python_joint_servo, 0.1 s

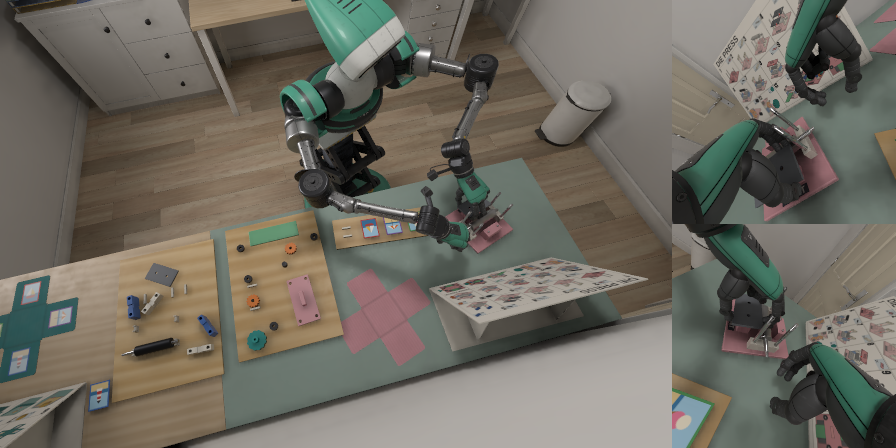R joints 99 30 -76 64 98 -64 -23, 677 -88 72, 1 3 -100, 58 82 3, 32, tips 15 24 124, 24 70 125, 6 70 126, -10 40 66, -22 39 59. L joints 110 30 -96 96 51 -70 68, 637 45 66, 18 7 -98, -98 9 -17, 53, tips 15 -11 124, 23 -79 125, 6 -79 125, -10 -43 56, -22 -42 51. Torso joints 171. Base. Camera 793 -582 1021, -36 24 -90, 61 79 -4
right.servo_j([1.735, 0.524, -1.330, 1.123, 1.702, -1.113, -0.410])
right.gripper.move(0.032)
right.move_thumb(0.015, 0.024, 0.124)
right.move_index(0.024, 0.070, 0.125)
right.move_middle(0.006, 0.070, 0.126)
right.move_ring(-0.010, 0.040, 0.066)
right.move_little(-0.022, 0.039, 0.059)
left.servo_j([1.921, 0.527, -1.668, 1.679, 0.894, -1.230, 1.188])
left.gripper.move(0.053)
left.move_thumb(0.015, -0.011, 0.124)
left.move_index(0.023, -0.079, 0.125)
left.move_middle(0.006, -0.079, 0.125)
left.move_ring(-0.010, -0.043, 0.056)
left.move_little(-0.022, -0.042, 0.051)
torso.move(0.171)
base.move(0.000, 0.000, 0.000)

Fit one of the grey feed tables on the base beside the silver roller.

right.move_index(0.023, 0.070, 0.125)
right.move_middle(0.006, 0.071, 0.125)
right.move_little(-0.021, 0.039, 0.059)
left.servo_j([1.916, 0.527, -1.670, 1.680, 0.883, -1.224, 1.196])
left.gripper.move(0.038)
left.move_thumb(0.016, -0.027, 0.122)
left.move_index(0.023, -0.073, 0.125)
left.move_middle(0.006, -0.070, 0.122)
left.move_ring(-0.010, -0.043, 0.055)
left.move_little(-0.021, -0.042, 0.051)
